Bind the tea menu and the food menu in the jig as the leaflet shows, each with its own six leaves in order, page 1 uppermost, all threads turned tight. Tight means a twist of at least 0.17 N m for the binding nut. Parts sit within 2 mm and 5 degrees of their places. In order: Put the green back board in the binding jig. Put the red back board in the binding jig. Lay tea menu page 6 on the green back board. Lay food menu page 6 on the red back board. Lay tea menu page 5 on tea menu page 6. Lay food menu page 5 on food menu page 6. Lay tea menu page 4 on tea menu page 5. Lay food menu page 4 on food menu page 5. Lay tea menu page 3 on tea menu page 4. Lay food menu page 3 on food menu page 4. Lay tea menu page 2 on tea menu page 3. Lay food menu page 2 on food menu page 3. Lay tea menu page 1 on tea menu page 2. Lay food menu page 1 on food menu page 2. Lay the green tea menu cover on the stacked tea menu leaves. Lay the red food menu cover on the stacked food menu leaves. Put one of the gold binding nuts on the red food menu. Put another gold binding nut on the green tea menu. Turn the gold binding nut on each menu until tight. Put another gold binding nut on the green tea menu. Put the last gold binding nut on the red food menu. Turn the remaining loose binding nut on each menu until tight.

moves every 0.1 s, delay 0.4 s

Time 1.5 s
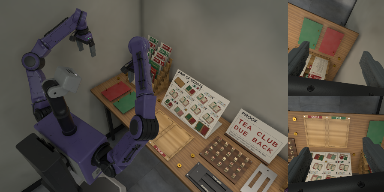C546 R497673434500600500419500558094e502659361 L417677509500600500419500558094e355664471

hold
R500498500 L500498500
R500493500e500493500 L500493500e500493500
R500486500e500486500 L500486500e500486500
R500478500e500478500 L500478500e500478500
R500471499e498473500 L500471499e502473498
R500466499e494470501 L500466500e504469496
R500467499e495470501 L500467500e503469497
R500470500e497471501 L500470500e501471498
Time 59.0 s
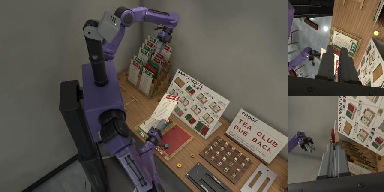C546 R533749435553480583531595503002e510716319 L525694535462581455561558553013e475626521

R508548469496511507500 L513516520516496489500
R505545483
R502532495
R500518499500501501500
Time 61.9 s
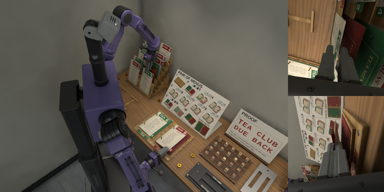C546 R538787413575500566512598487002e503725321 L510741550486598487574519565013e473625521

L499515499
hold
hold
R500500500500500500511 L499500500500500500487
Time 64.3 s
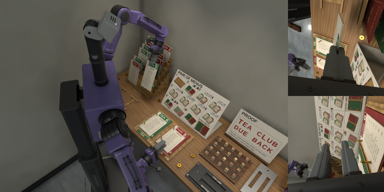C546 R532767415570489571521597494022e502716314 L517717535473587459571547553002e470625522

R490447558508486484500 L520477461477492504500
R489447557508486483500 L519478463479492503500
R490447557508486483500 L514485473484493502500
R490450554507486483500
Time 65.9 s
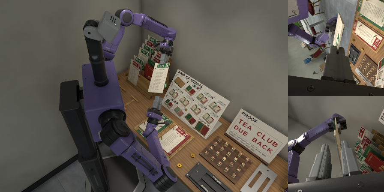C546 R525724462525448581558576530022e523723340 L530700510475552419558576530002e473633532

R506489518
hold
hold
R500499500500500500478
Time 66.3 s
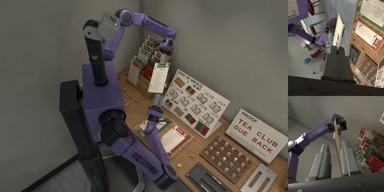C546 R526721466525448581558576530022e524724343 L530700510475552419558576531002e473633532

hold
hold
hold
hold
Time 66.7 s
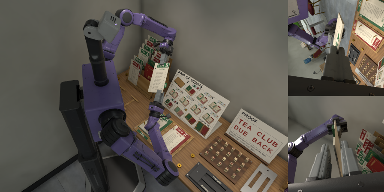C546 R527719471525448581558576530022e526724346 L530700510475552419558576530002e473633532

hold
L500500499500500500511
hold
hold
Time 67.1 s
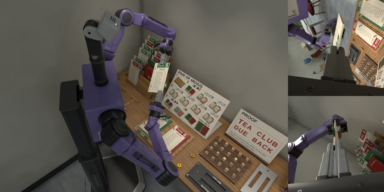C546 R527718471525448581558576530002e526724346 L530700510475552419558576530002e473633532

hold
hold
hold
R499502497500500501500 L500498502
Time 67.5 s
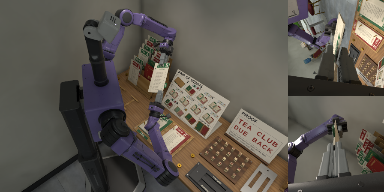C546 R527718471525448582558576530002e526724346 L530700510475552419558576530013e473633532

R495514486499502504500 L501492514503501501500
R490528474497505508500 L502486526507503501500e502500498
R487541466495508512500 L500485533514505502500
R485547465492511515500 L496488532519506502500
R485550467491512517500 L493492529522507502500
R485552470490513518500 L493495529524507501500
R484553472490514518500 L495498530524507500500
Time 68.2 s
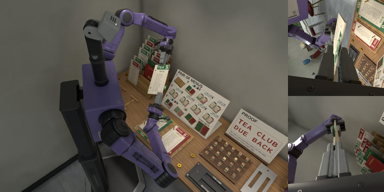C546 R526722468529450582556578528002e524725343 L531698513474554420558575532013e473633532

R483555474490514518500 L497501532524506498500
R482556475490515517500 L499505533524504496500
R482557476490515517500 L501508533524502494500
R482558477490515516500 L504512534524500492500
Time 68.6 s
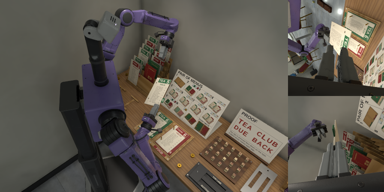C546 R522738457547464581544589514002e514729335 L529695523468569436559568543013e474630528

R482557480490514515500 L506516534523498490500
R487556486493510511500 L509520534522495488500
R493550492496505506500 L510521533520494488500e497492486
R498535497 L508516524514495491500
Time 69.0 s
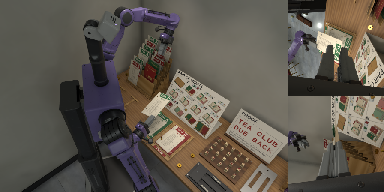C546 R516756448565484575526596498002e504735332 L529696534468585458564552556013e474626522

hold
R500507500
L501501501502500499500
L500500500501500499500
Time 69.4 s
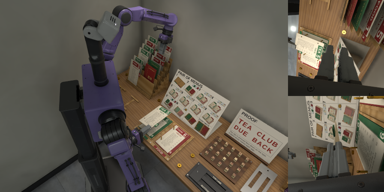C546 R511774443575499567512598487002e496741334 L531702544480596479566530569013e473624518

hold
hold
L499505519503504501500
R501501501 L498509538505508501500
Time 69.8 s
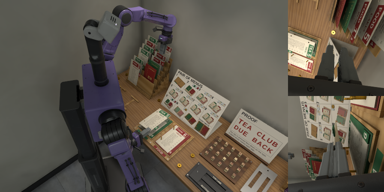C546 R511779443575500567511598487002e495742335 L533704548484598485565522572013e473623516

R501504501 L498514554505509498500
R501506501 L498517557504508495500
R500507501 L498526547502505493500
R499508500 L497532532501503493500
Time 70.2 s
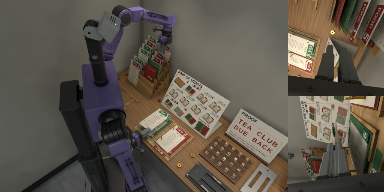C546 R511779443575500567511598487002e495742335 L533704549485598486566521572013e473623516

R499510500 L497526517
R500512499 L498516507
R500512500 L500505502
R500511499500500499500
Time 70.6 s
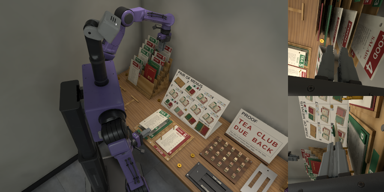C546 R512780443575500567512598487002e495742335 L532710566487599492573515567013e474628524

R499507500
hold
hold
R500501500
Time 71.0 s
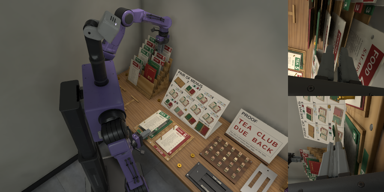C546 R512784443575500567512598487002e494743337 L532716570491599492574512566013e474630528

hold
hold
L500507499
L500514499
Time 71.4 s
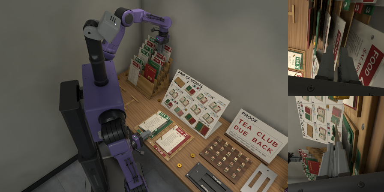C546 R511785443575499566512598487002e494744338 L532716570491599492574512566013e474630528

L500521499
L500522499
L500516499
hold
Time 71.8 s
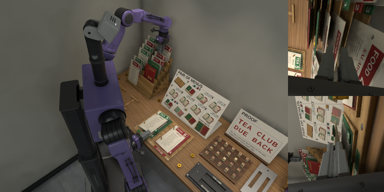C546 R511786443575499566512598487002e494744338 L532717570491599492574512566013e474630528

hold
R500499500500500500511 L499500500500500500487
hold
hold
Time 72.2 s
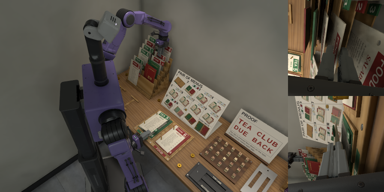C546 R511786443575499566512598487002e494744338 L532724569491599492574512566013e476632529

R500500500
hold
hold
R499500498 L501496501
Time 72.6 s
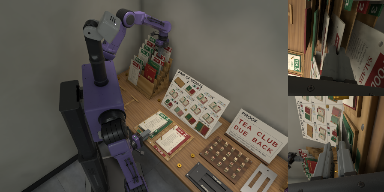C546 R511786443575499566512598487013e494744338 L531724569490599492574513566004e476632529

R497499487 L503477503500500500500
R494498475 L506453505498500502500
R489498470 L508433506498500502500
R486494473501500500503 L508425506498500502500
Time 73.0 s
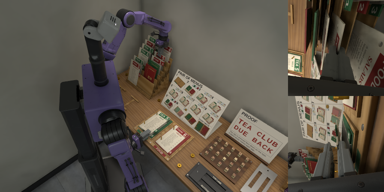C546 R511786443575499566512598487013e494744338 L531724569490599491574514566004e476633530

R490477486501499498500 L507423505501500499500
R498457500502498496506 L506423506503500497500
R508442517505494490500 L505423505505500495500
R514439529507491486500 L504425503505500494500
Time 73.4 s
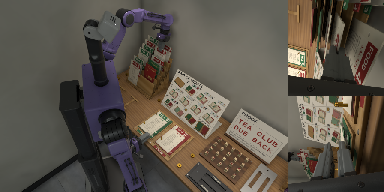C546 R509785436575500567512598487014e493741333 L533710571487598488574517565002e475632529

R519439536509488482500 L503440493501501496500
R520439538510486481500 L503459482494501499500
R520439537510485480500 L502485468486501502500
R520438536510485481500 L501504457480501505500
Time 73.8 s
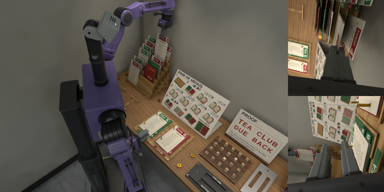C546 R509772436572494569518598490022e494737329 L535685572491599491574513566002e473629527

R520437534510484481500e539481515 L499517449476501507500
R520436532510484482500e540477516 L498522445475501508500
R521436530510483483500 L497525442474500509500
R520439527509484484500 L496528440474499509500e501503503
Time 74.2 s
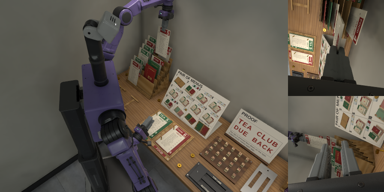C546 R515753448557472577539592504022e504735332 L536672566492599485575516565002e472628526

R514456519507488488500 L495530438474498509500
R507475510 L493532437474497509500
L492533436474496509500
L491534435475496509500
